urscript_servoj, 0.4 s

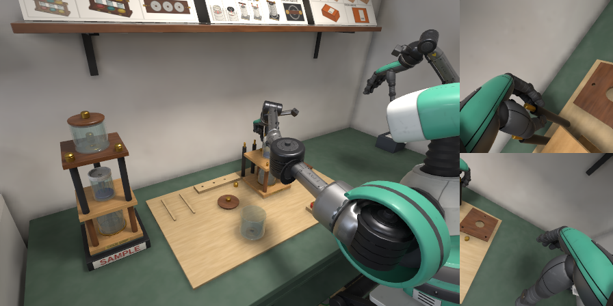R joints 134 71 -68 106 -92 111 -139, 438 -340 414, 0 0 -100, 98 -18 0, 96, tips 15 -12 123, 21 106 124, 4 106 125, -13 107 122, -28 104 102. L joints 106 -1 -82 37 76 -57 15, 739 -56 170, 6 -4 -100, -90 43 -7, 11, tips 15 -34 124, 24 -60 125, 6 -60 125, -10 -40 63, -21 -39 56. Torso joints 167. Base. Camera -79 665 660, 74 -48 -46, -54 -84 2
servoj([2.3454, 1.2448, -1.1845, 1.8468, -1.6123, 1.9344, -2.4241]) # right
rq_move(0) # right
set_thumb([0.015, -0.012, 0.123]) # right
set_index([0.021, 0.106, 0.124]) # right
set_middle([0.004, 0.106, 0.125]) # right
set_ring([-0.013, 0.107, 0.122]) # right
set_little([-0.028, 0.104, 0.102]) # right
servoj([1.8567, -0.0177, -1.4334, 0.6478, 1.3338, -1.0020, 0.2615]) # left
rq_move(226) # left
set_thumb([0.015, -0.034, 0.124]) # left
set_index([0.024, -0.060, 0.125]) # left
set_middle([0.006, -0.060, 0.125]) # left
set_ring([-0.010, -0.040, 0.063]) # left
set_little([-0.021, -0.039, 0.056]) # left
set_torso([0.167])
set_base([0.000, 0.000, 0.0000])

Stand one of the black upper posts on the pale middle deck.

servoj([2.3370, 1.2486, -1.1895, 1.8522, -1.6140, 1.9259, -2.4225]) # right
servoj([1.9756, -0.0143, -1.4268, 0.8116, 1.3296, -1.1365, 0.4317]) # left
rq_move(255) # left
set_thumb([0.016, -0.041, 0.122]) # left
set_index([0.023, -0.056, 0.124]) # left
set_middle([0.006, -0.056, 0.124]) # left
set_ring([-0.010, -0.041, 0.058]) # left
set_little([-0.021, -0.040, 0.053]) # left
set_torso([0.169])
set_base([0.000, 0.000, 0.0001])
